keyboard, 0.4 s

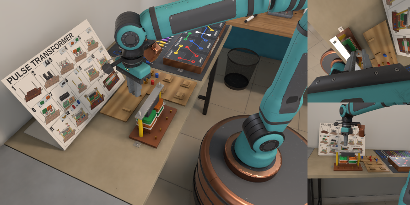R -68 573 633, 0 100 0, -75 0 66, 20. Camera 726, 0 70 71, 100 0 0

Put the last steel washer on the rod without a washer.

> d13 r1 s52 q11 x20
